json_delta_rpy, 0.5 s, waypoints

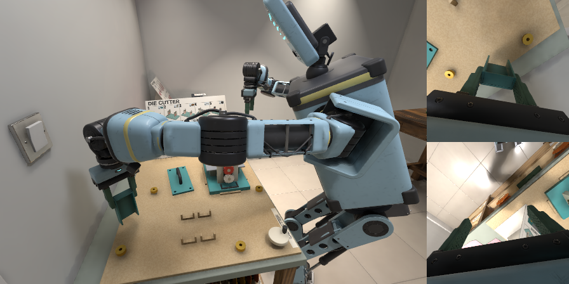R 383 -202 1041, 0 0 -100, 0 100 0, 110. L 612 488 962, 0 1 -100, 37 93 1, 56. Base. Camera 188 816 1359, 33 -84 -43, -93 -36 -3

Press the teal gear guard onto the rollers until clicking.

{"right": {"position": {"x": -0.7, "y": -0.1, "z": -1.0}, "rotation": {"roll": -0.1, "pitch": 0.0, "yaw": 0.0}}, "left": {"position": {"x": -65.1, "y": -21.6, "z": 26.7}, "rotation": {"roll": -0.2, "pitch": 0.2, "yaw": -39.4}, "grip": 0.39}, "base": {"forward": 0.0, "left": -0.2, "turn_left": 0.0}}
